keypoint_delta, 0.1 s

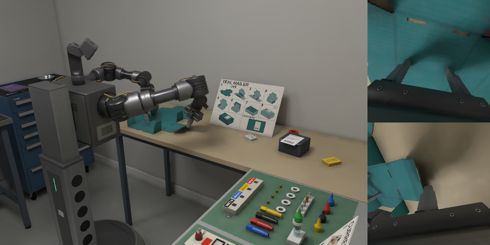R 7 714 1769, -33 91 24, 73 41 -55, 0. L -230 741 1950, 10 99 -8, 60 0 80, 84. Base. Camera 1607, -1 37 93, 100 3 0

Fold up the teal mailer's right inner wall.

R487490513485490510490496506 L499512501506500501500500494 B500500501
